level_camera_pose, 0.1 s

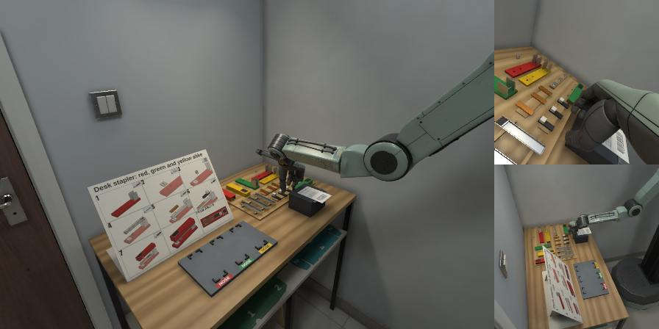R 160 511 918, -5 100 8, 65 -3 76, 38, tips 19 27 149, 31 84 150, 7 85 150, -13 48 80. Base. Camera 1383, -1 41 91, 100 2 0
R540628480495600508565497576038t500500500i500500500m500500500r500500500 B500500500

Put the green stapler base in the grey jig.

R539630480494600507564498577040m502503501 B543500500
